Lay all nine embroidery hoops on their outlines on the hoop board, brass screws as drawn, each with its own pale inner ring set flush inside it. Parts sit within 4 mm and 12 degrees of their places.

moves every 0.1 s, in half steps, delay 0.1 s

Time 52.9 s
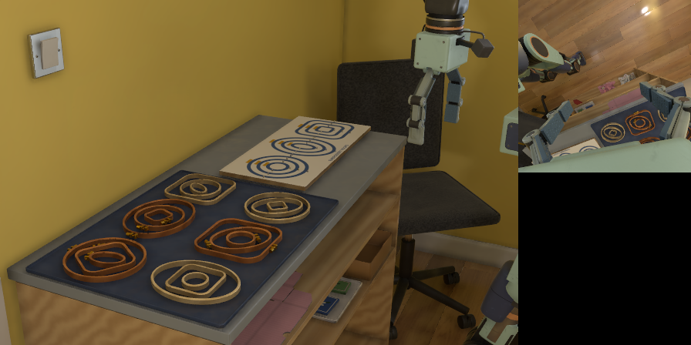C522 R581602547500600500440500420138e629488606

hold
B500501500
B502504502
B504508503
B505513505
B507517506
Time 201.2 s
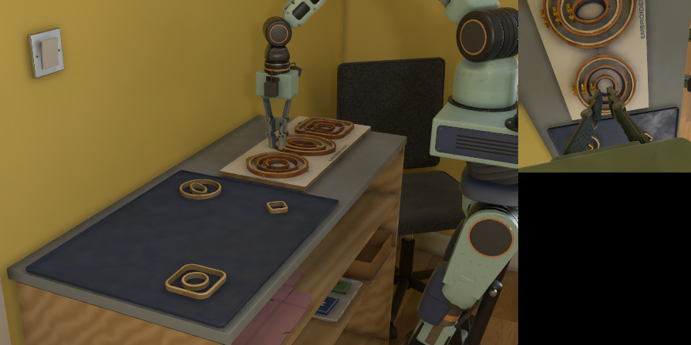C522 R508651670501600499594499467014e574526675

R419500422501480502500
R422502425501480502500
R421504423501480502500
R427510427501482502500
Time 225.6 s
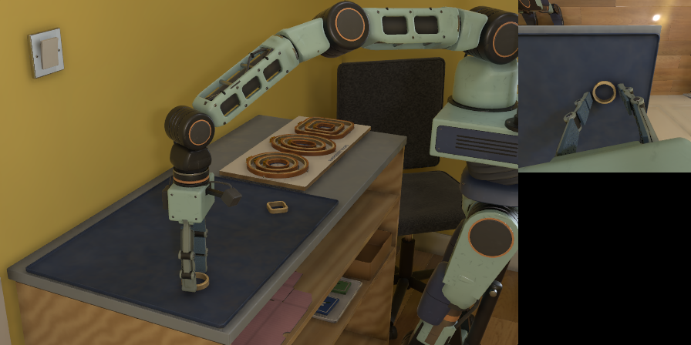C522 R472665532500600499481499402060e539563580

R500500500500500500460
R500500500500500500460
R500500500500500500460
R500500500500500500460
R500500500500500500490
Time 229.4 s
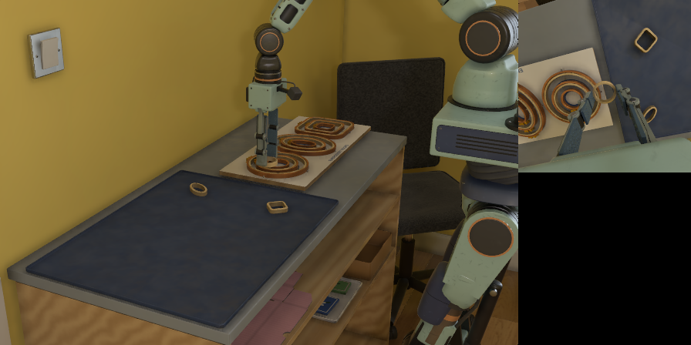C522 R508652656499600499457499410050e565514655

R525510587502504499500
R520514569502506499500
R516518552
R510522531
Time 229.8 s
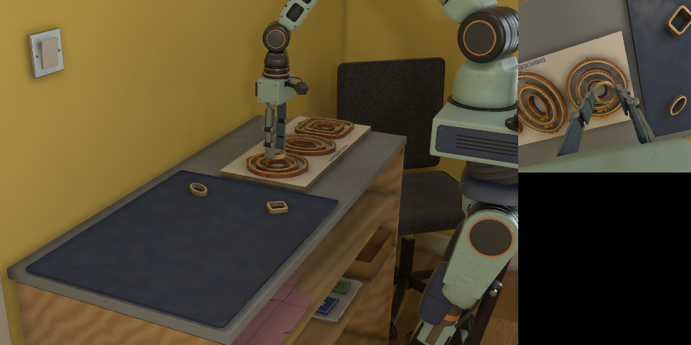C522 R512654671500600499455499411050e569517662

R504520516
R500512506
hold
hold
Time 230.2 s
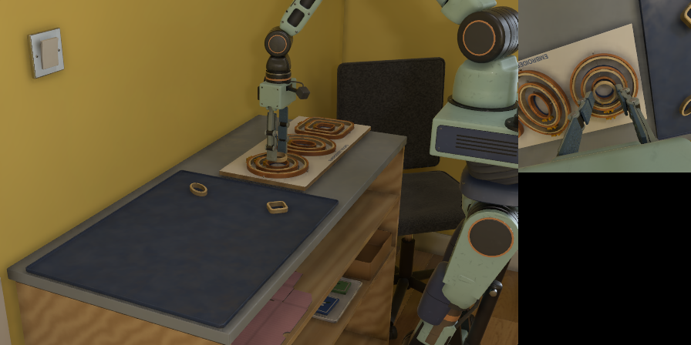C522 R513657674499600500455500411050e568519663

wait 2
R502504499
R502510499
R500512500
R500512500
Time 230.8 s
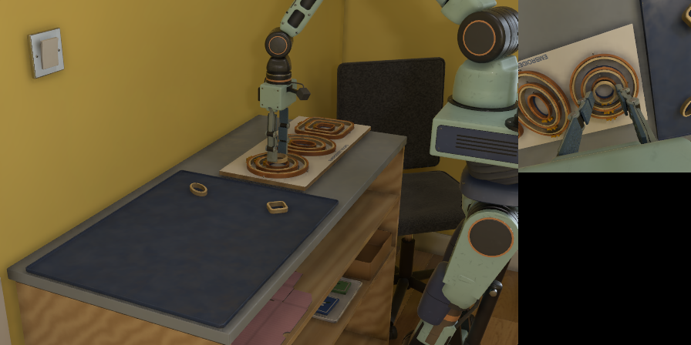C522 R513659673500600500455500411050e567520664

R500510500
R500510500
R500508500
hold
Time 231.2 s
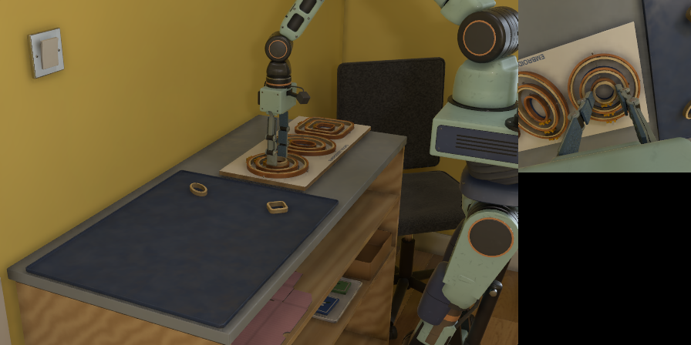C522 R513661673499600500455500411050e566521664

hold
R500500500500500500510
R500500500500500500508
hold
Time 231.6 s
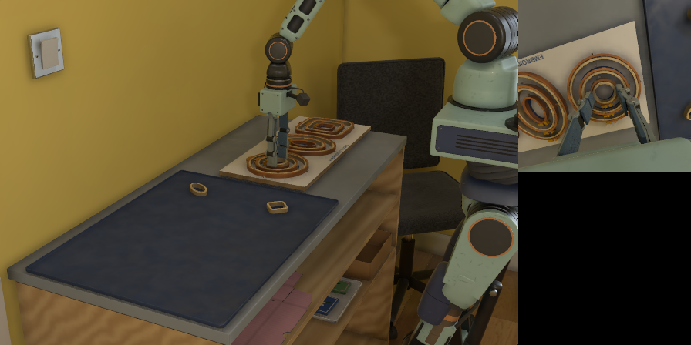C522 R513661673499600500455500411054e566521664

hold
hold
hold
hold
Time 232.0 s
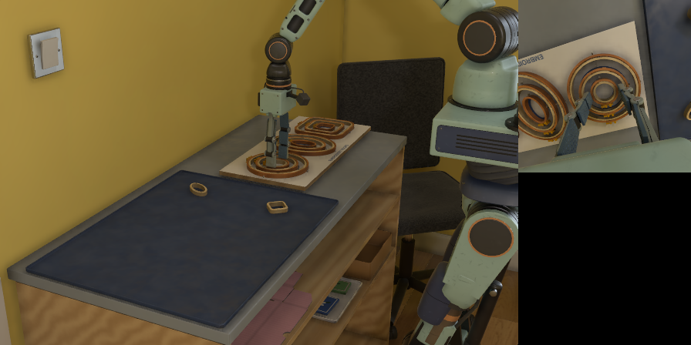C522 R513661673499600500455500411058e566521664

hold
R500490500
R497478499
R485464489500506500500
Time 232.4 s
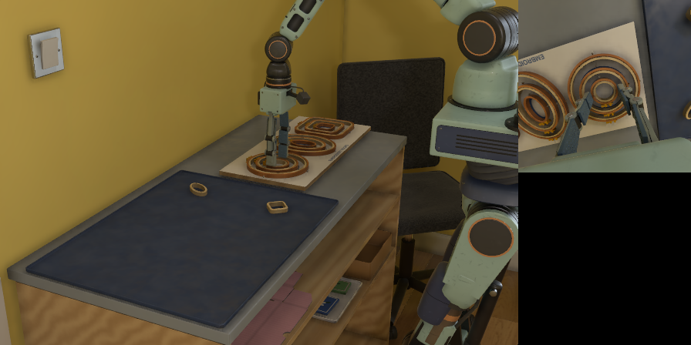C522 R513659673499600500455500411058e567520663

R465458477500512500486
R443468462500518500500
R427480449498524501500e464512469
R418490441498528501500e455522466
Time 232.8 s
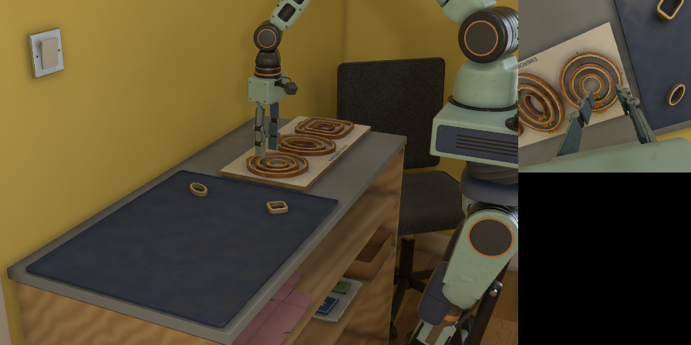C522 R502652665499600499443499418044e563519657

R418496441500528500500e451528461
R418500441500528500500
R418502441500528500500
R417502444501528502500
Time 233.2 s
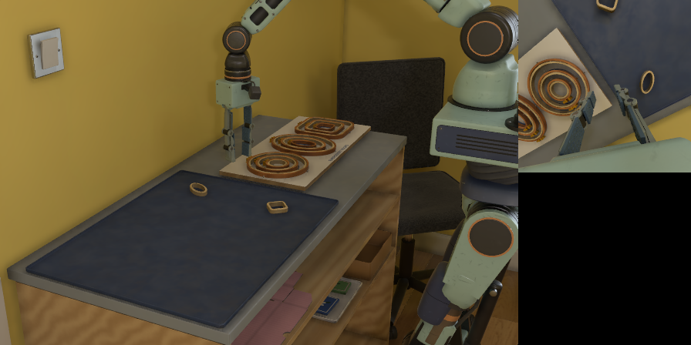C522 R484652653500600499427499432044e552526648

R418504443501528502500
R427512449501526502500
R438522455501520502500
R454530468501516502500
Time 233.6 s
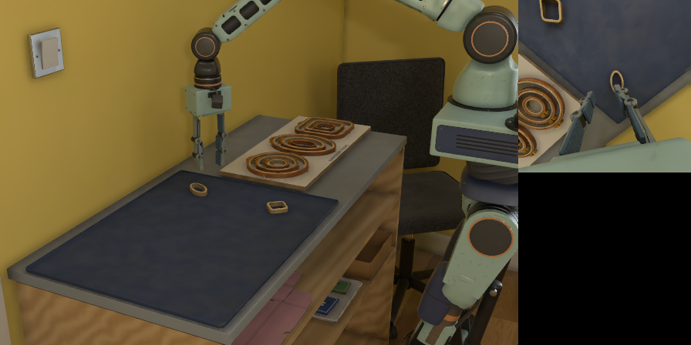C522 R468654641500600500415500447044e543537639

R471534481501510502500
R486528490499504503500
R494520496
R498510501
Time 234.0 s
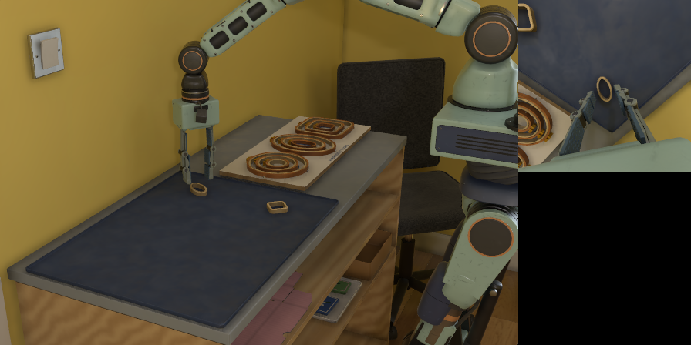C522 R464660639499600499413499451044e539544637

R500504500500500500500
hold
hold
hold
R501508502
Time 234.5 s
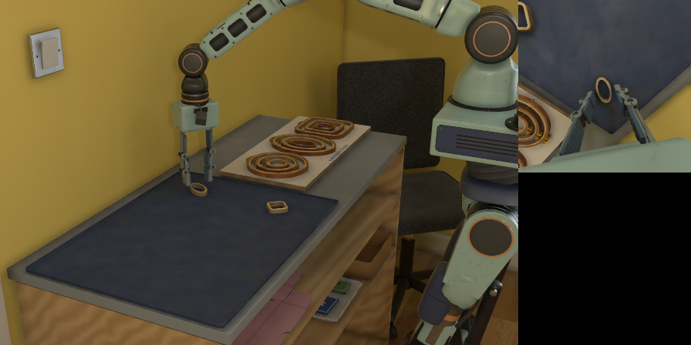C522 R464661639499600499413499451044e539544637

R503516501500502500500
R503520501
R502518499
R500514500
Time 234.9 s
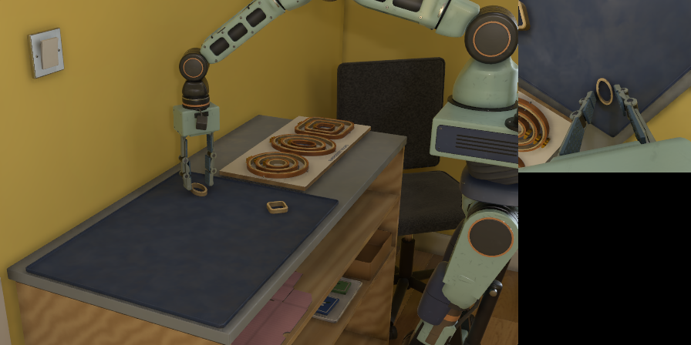C522 R465664639500600499413499451044e539546637

R500508500
R500504500
hold
R500500500500500500460
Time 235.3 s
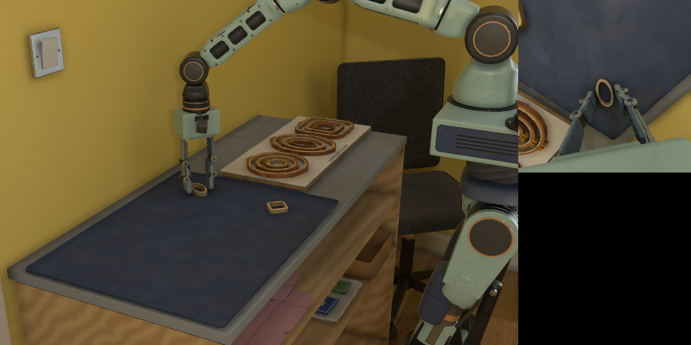C522 R465665639499600499413499451044e538547637

R500500500500500500460
R500500500500500500460
R500500500500500500465
hold
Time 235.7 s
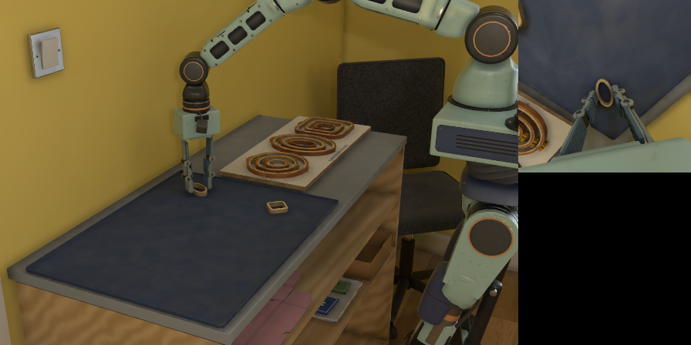C522 R465665639499600499413499451034e538547637

hold
R500488500
R501472502
R508452510500498500500
R519442523500494500500
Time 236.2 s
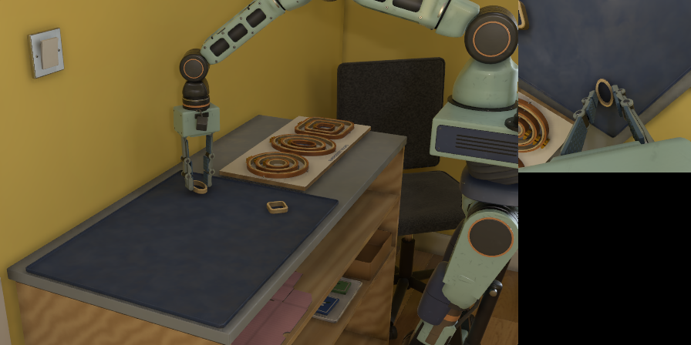C522 R465662639499600499413499451034e540542637

R543450546499488498500
R561466564499484498500e543446550
R570482576499482498500e546454558
R572492577499482498500e546462553
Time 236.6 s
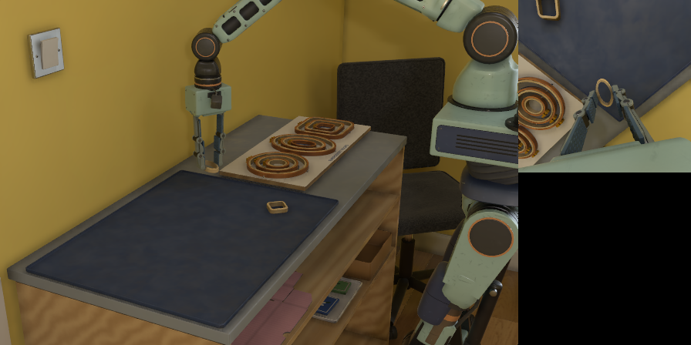C522 R475652650499600499418499443034e549530646

R572498577499482498500e545470549
R572500577500482500500e545474549
R571500580502480499500e546476549
R572500577501480497500
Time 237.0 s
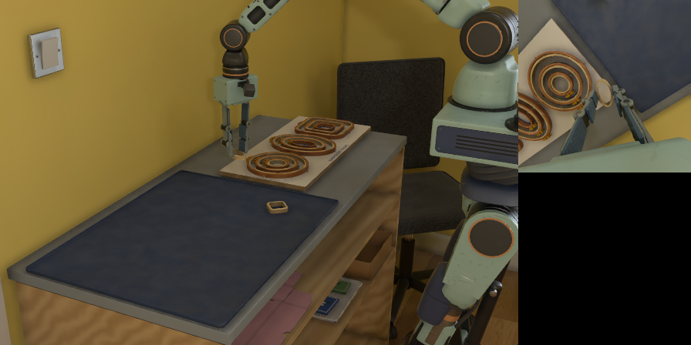C522 R490652667499600499426499432034e559524657

R572500577499482498500
R573500579499482498500
R573500579500482500500
R572500577500482500500
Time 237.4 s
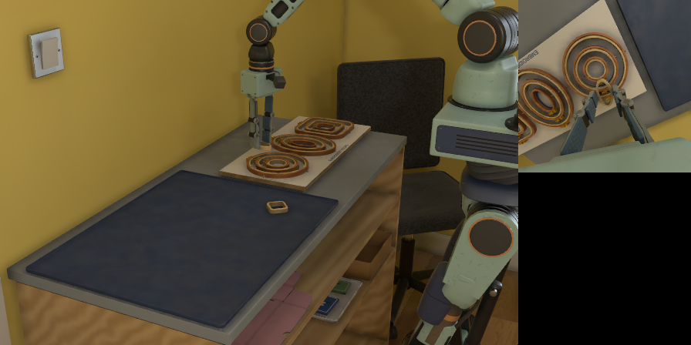C522 R506651684499600499437499422034e569521667

R572500577502482499500
R570500576501482497500
R566504571499482498500
R558510563500484500500
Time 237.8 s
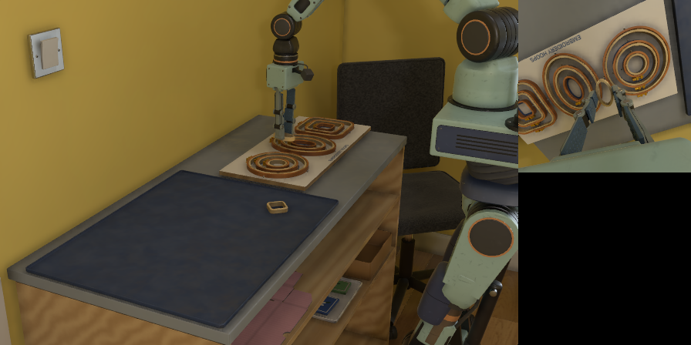C522 R521652701500600499449499414034e580521675

R548516552502488499500e536512533
R536520538502492499500e525516527
R521522522500494500500e511516517
R508518510
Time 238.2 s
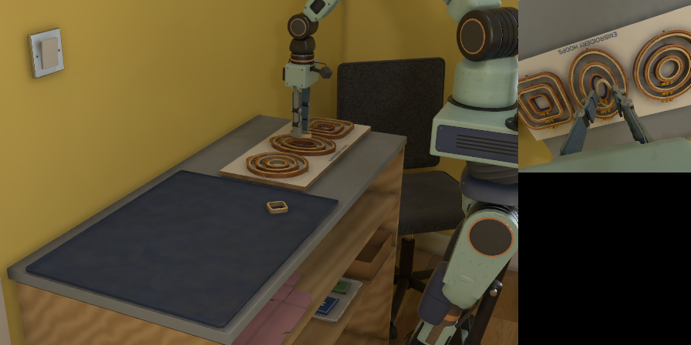C522 R531655711500600499456499410034e586524681

R503510503
R501504502
hold
hold
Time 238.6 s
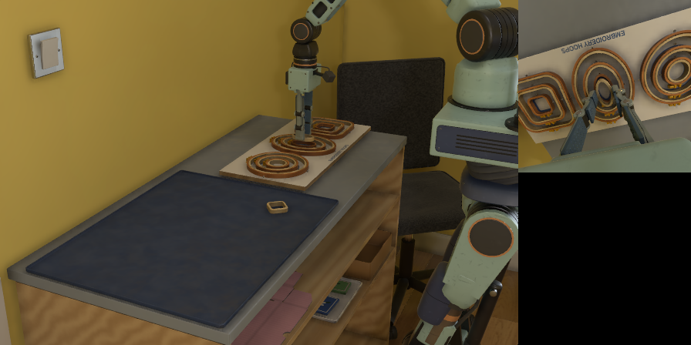C522 R531657712500600499457499410034e585525682

hold
R502506499
R504512500
R504514500
R502512499
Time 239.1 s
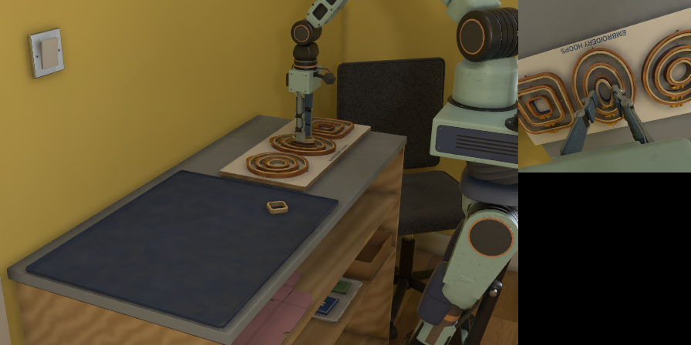C522 R532659712500600499457499410034e585526682

R500510500
R498508501
R500506500
R500506500
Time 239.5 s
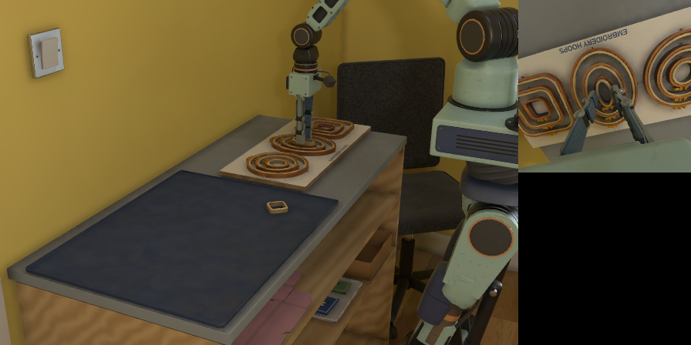C522 R532661712500600499457499410034e585527683

hold
R500500500500500500510
R500500500500500500507
hold
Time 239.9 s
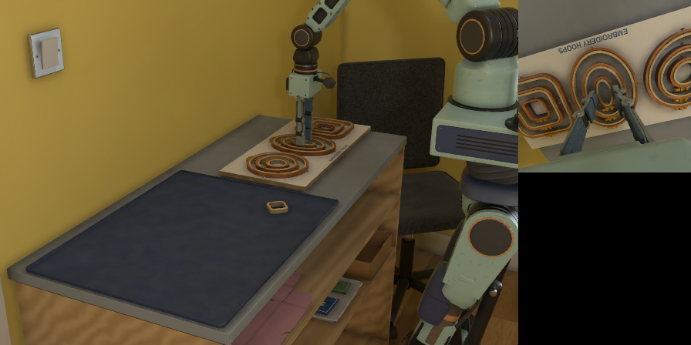C522 R532661712500600499457499410041e584527683

hold
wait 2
R500486500
R499474496
R495462476500496500500
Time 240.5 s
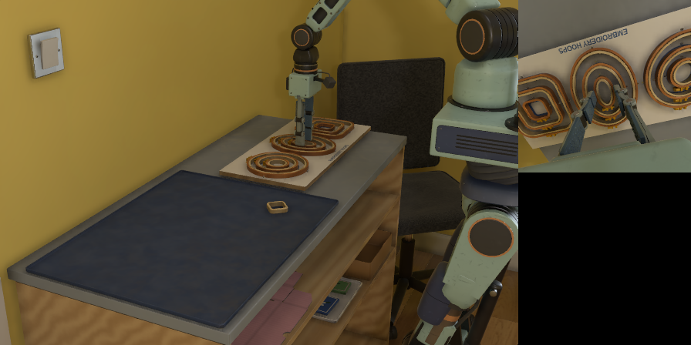C522 R532659712500600500457499410041e585525682

R490460450500490500511
R483468423500484500500
R479482405500482500500
R478492397500480500500
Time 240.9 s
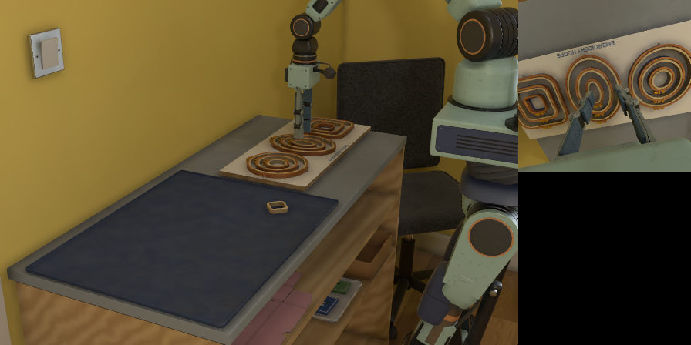C522 R529652699499600500465500406052e584517674

R477496395500478500500
R477498395497478499500
R477500395497478499500e475488467
R477500395500478500500e473488463
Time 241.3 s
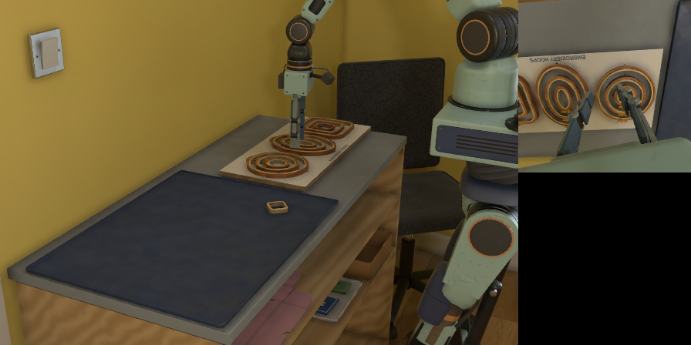C522 R525651677500600500480500402052e578512665

R479500395500480500500
R479500395497480499500
R477500395497478499500
R478500397500478500500
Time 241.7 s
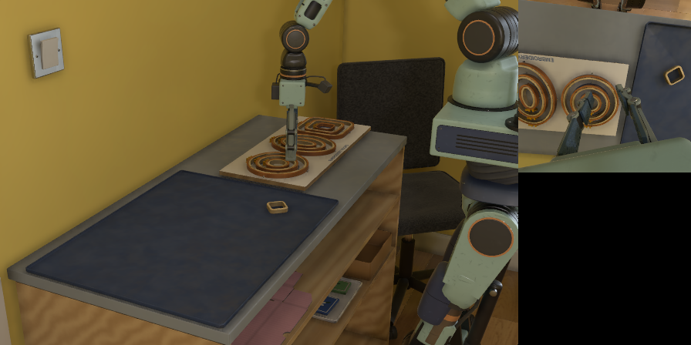C522 R520651654500600499496499400052e571510655

R478500397500480500500
R479502395498480501500
R479504399498480501500
R480512407500480500500
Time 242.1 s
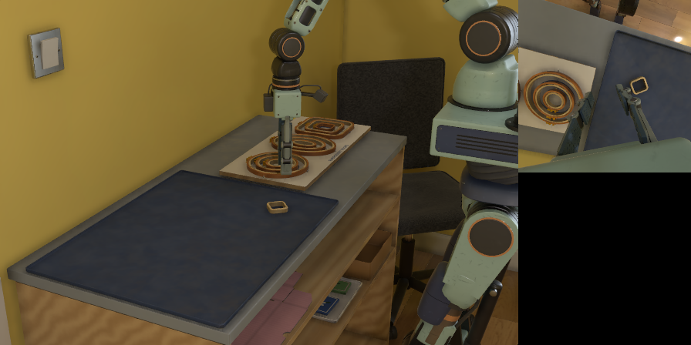C522 R516652632500600500511500401052e564510644

R481520417500482500500
R487528437500488500500
R492532456498492501500
R496530478
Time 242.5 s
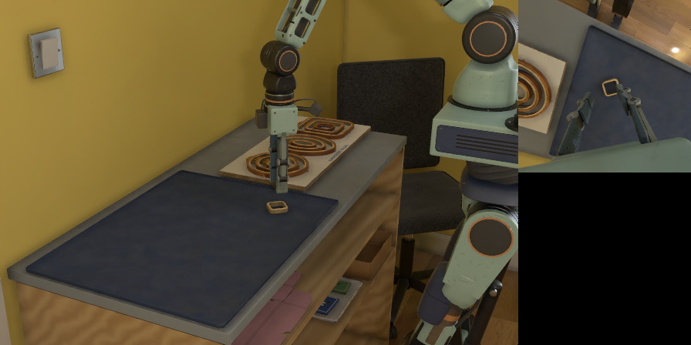C522 R512656616500600500522500403052e556514636

R497524493498498501500e486520503
R499512498
hold
hold
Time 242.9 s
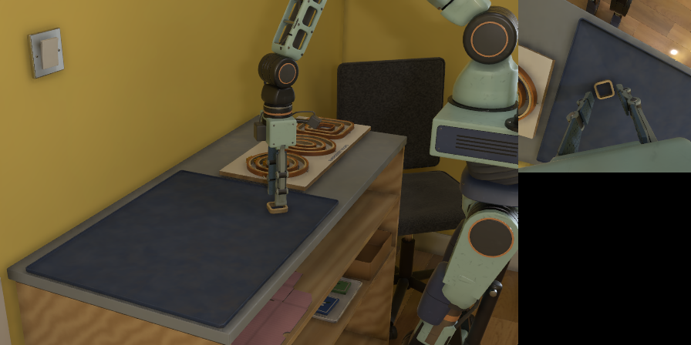C522 R512661614500600499524499403052e554517637

hold
hold
R501508502
R503516501500498500500
R502518499
